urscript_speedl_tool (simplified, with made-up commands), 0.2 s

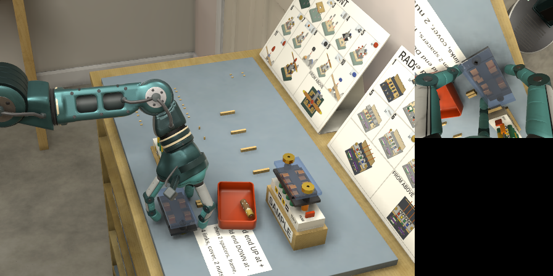R -32 858 895, 0 100 0, -75 0 67, 88, tips 0 -52 153, 45 26 153, -45 26 153. Base. Camera 1737, 1 61 80, 100 -2 0

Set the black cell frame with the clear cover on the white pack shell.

speedl(in_tool([0.000, -0.001, 0.005, 0.00, 0.00, 0.00]), a=5)
rq_move(103)
set_thumb([0.000, 0.000, 0.000])
set_index([0.000, 0.000, 0.000])
set_middle([0.000, 0.000, 0.000])
set_base([0.000, 0.000, 0.00])
